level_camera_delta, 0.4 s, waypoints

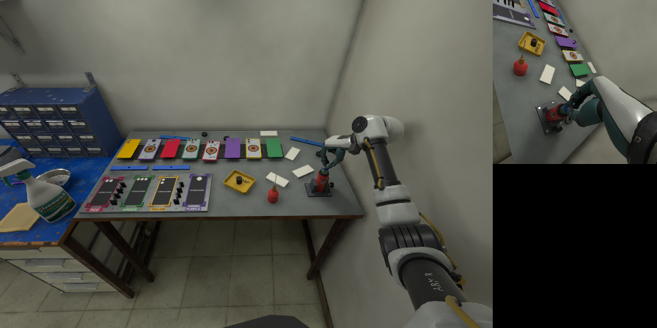R 299 525 563, -2 100 2, -64 -2 77, 3, tips 16 36 124, 23 54 125, 7 55 124, -10 41 62, -21 39 57. Base. Head -13 42. Camera 682, 0 69 73, 100 0 0

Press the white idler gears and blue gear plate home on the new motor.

R499477499500500500543t500475500i500527500m500526501r500500502l500500502 B500500500
